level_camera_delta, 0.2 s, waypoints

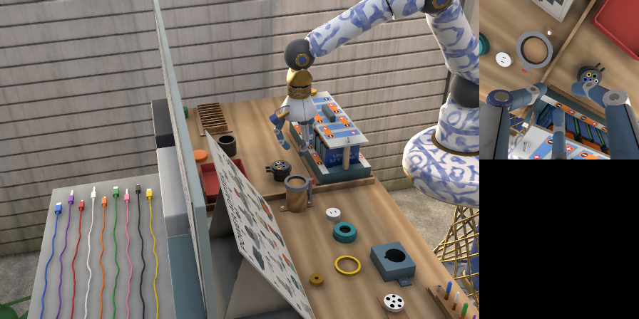R 118 690 1120, 0 100 1, -25 -1 97, 40, tips 0 -28 146, 25 14 146, -24 14 146. Base. Camera 838, -3 54 84, 100 5 0

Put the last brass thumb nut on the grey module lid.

R495511435500469500499t500500499i500500500m501499500 B500500500
